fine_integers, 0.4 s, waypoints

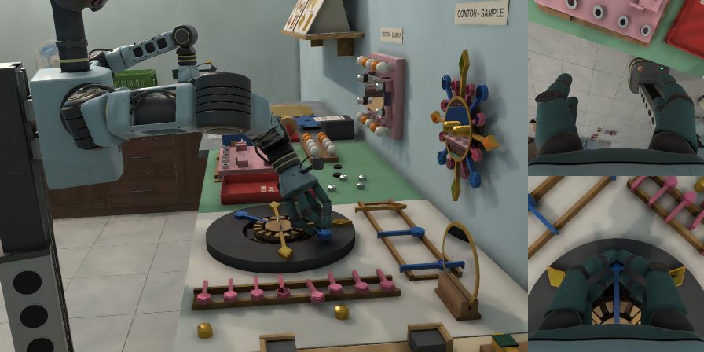R 495 -304 62, 27 -50 -82, -88 -47 0, 0, tips 19 -5 131, 19 8 131, -19 11 131, -19 -9 131. L 382 395 227, 0 0 -100, 0 -100 0, 112, tips 19 66 131, 19 -66 131, -19 -66 131, -19 66 131. Base. Camera 53 -1240 488, 31 90 -29, 94 -34 -4
49549,-30398,6185,23472,-14019,7425,0,1857,-507,13094,1857,799,13083,-1857,1074,13118,-1857,-945,13137,38220,39455,22683,31408,-18,-23,11170,1858,6609,13105,1857,-6612,13102,-1857,-6612,13102,-1857,6611,13102,0,0,0

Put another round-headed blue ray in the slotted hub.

49645,-30430,4814,23471,-14017,7432,0,1857,-299,12965,1857,474,12964,-1857,589,12967,-1857,-304,12918,38235,39421,22688,31413,-18,-10,11170,1858,6609,13105,1857,-6612,13102,-1857,-6612,13102,-1857,6611,13103,-3,4,2
